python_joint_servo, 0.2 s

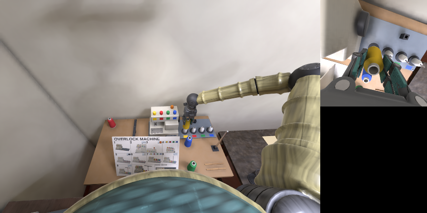R joints 106 57 42 111 85 54 -118, 638 -358 165, 0 0 -100, -17 -99 0, 43. Torso joints 833. Base. Head -13 46. Camera 129 -19 923, 68 -16 -72, -22 -97 0
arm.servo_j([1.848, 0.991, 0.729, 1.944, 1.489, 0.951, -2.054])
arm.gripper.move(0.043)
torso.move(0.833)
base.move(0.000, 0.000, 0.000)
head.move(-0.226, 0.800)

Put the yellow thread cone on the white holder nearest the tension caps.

arm.servo_j([1.822, 0.978, 0.724, 1.927, 1.476, 0.926, -2.050])
arm.gripper.move(0.033)
